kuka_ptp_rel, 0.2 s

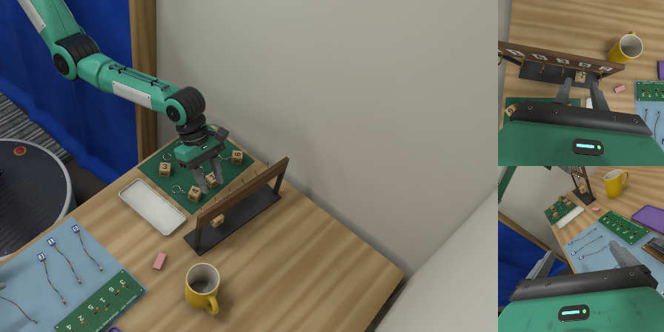R joints 17 14 17 92 70 -93 128, 616 -289 963, 37 81 -45, 82 -51 -24, 110. L joints 50 -8 3 57 -1 -73 168, 862 147 974, 54 -14 -83, -25 -97 0, 38. Torso joints 747. Camera 1202 -455 1963, -24 56 -79, 83 55 14

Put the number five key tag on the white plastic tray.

L: PTP_REL {A1 1.12, A2 -0.03, A3 0.22, A4 -4.37, A5 -0.12, A6 3.26, A7 0.05}
